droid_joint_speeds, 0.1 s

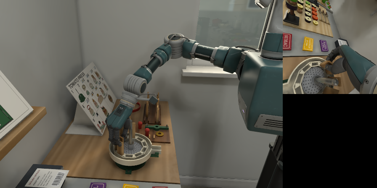R joints 97 22 -112 97 89 -33 9, 517 107 130, 0 0 -100, 38 92 0, 11, tips 14 33 125, 23 59 125, 7 59 126, -10 43 56, -22 42 51. Torso joints 698. Base. Camera 292 682 609, 23 -88 -42, -97 -26 2

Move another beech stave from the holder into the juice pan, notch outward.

[0.27, 0.10, 0.05, 0.03, 0.43, -0.13, -0.25, 0.84, -0.001, -0.015, 0.001, -0.001, 0.020, 0.000, 0.000, 0.021, 0.000, 0.000, 0.000, 0.000, 0.000, 0.000, 0.000, 0.002, 0.000, 0.000, 0.00]
